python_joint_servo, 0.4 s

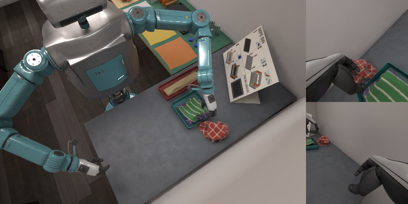R joints 73 66 -90 100 99 -26 5, 498 -237 922, -9 42 -90, 92 38 9, 17, tips 15 24 124, 15 69 125, 7 43 74. L joints 81 67 -96 97 55 -40 44, 535 371 898, -1 0 -100, -100 6 1, 37, tips 15 -21 124, 21 -73 125, 4 -73 125. Torso joints 334. Base. Camera 719 -42 1781, -40 19 -90, 52 86 -5
right.servo_j([1.281, 1.149, -1.564, 1.746, 1.731, -0.457, 0.095])
right.gripper.move(0.017)
right.move_thumb(0.015, 0.024, 0.124)
right.move_index(0.015, 0.069, 0.125)
right.move_middle(0.007, 0.043, 0.074)
left.servo_j([1.406, 1.167, -1.681, 1.693, 0.957, -0.705, 0.767])
left.gripper.move(0.037)
left.move_thumb(0.015, -0.021, 0.124)
left.move_index(0.021, -0.073, 0.125)
left.move_middle(0.004, -0.073, 0.125)
torso.move(0.334)
base.move(0.000, 0.000, 0.000)

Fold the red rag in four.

right.move_thumb(0.016, 0.024, 0.124)
right.move_index(0.015, 0.070, 0.125)
left.servo_j([1.434, 1.111, -1.706, 1.515, 1.357, -0.609, 0.187])
left.gripper.move(0.041)
left.move_thumb(0.015, -0.019, 0.124)
left.move_index(0.021, -0.074, 0.125)
left.move_middle(0.004, -0.074, 0.125)
